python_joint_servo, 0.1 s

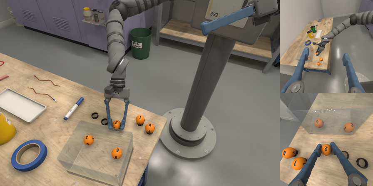R joints 69 39 -90 83 -128 42 8, 700 -147 826, 53 37 -76, 57 -82 0, 31. L joints 65 43 -37 137 -124 86 -26, 428 23 1199, 37 -78 -51, -92 -23 -33, 124. Camera 953 166 1425, -56 -42 -72, -61 79 1
right.servo_j([1.212, 0.684, -1.574, 1.455, -2.227, 0.733, 0.135])
right.gripper.move(0.031)
left.servo_j([1.129, 0.745, -0.640, 2.390, -2.171, 1.494, -0.455])
left.gripper.move(0.124)

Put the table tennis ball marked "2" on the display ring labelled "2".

right.servo_j([1.227, 0.694, -1.572, 1.470, -2.221, 0.749, 0.129])
right.gripper.move(0.026)
